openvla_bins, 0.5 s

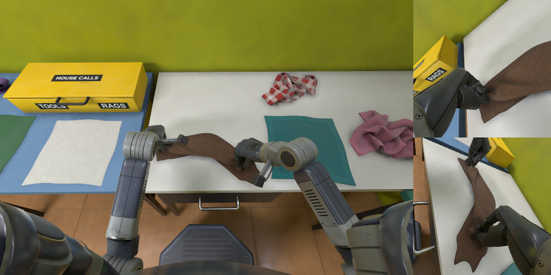R 124 91 656, 0 53 85, -71 -60 38, 0, tips 16 40 125, 22 52 126, 8 52 126, -13 49 122, -28 51 110. L -160 32 693, 0 52 85, 14 84 -52, 0, tips 16 -39 125, 22 -52 126, 2 -51 125, -13 -49 122, -28 -51 110. Base. Head 0 58. Camera 1405, 0 -53 -85

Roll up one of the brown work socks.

131 130 126 128 128 128 141 125 84 140 128 166 132 127 157 130 129 147 127 130 148 127 128 128 128 128 128 128 135 125 171 140 128 90 131 128 102 131 129 109 127 129 108 127 128 128 128 128 128
